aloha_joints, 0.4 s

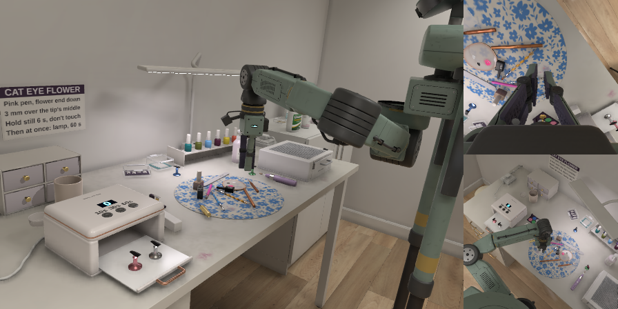R joints -80 105 76 121 -110 -94 103, 601 114 138, -1 0 -100, -56 83 0, 10. Torso joints 579. Base. Camera 233 1060 458, 39 -88 -28, -90 -43 9
[-1.400, 1.830, 1.330, 2.110, -1.922, -1.643, 1.798, 0.09, 0.579, 0.000, 0.000, 0.000]

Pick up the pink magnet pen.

[-1.336, 1.891, 1.397, 2.053, -1.935, -1.573, 1.119, 0.09, 0.580, 0.000, 0.000, 0.000]
